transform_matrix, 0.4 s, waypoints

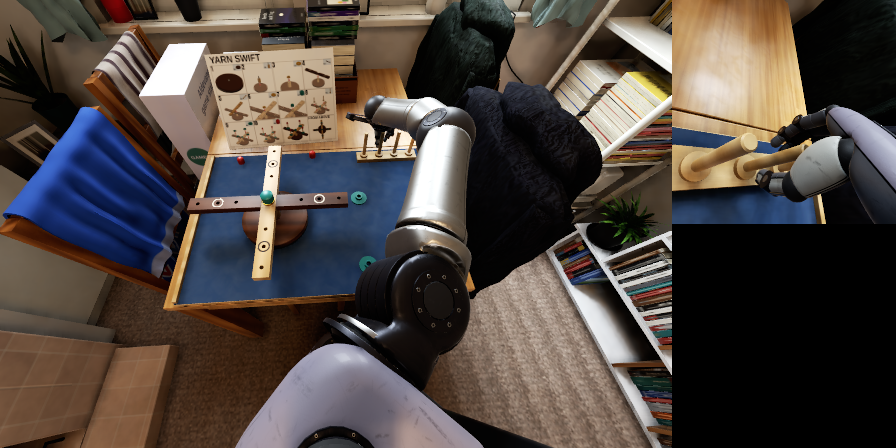R 390 -681 88, -1 0 -100, 7 -100 0, 25, tips 13 19 104, 20 57 105, 6 57 105, -8 34 55. Base. Head -52 59. Camera 92 -56 665, 32 -40 -86, -78 -62 0
matrix: 0.997 0.072 -0.007 0.390 0.072 -0.997 0.002 -0.681 -0.006 -0.002 -1.000 0.088; gripper: 0.025; thumb: 0.013 0.019 0.104; index: 0.020 0.057 0.105; middle: 0.006 0.057 0.105; ring: -0.008 0.034 0.055
base: 0.000 0.000 0.000
head: -0.902 1.033

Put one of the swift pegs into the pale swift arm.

matrix: 0.998 0.060 -0.004 0.390 0.060 -0.998 0.002 -0.680 -0.004 -0.002 -1.000 0.084; gripper: 0.026; thumb: 0.012 0.020 0.104; index: 0.020 0.059 0.105; middle: 0.006 0.059 0.105
base: 0.000 0.000 0.001
head: -0.903 1.019
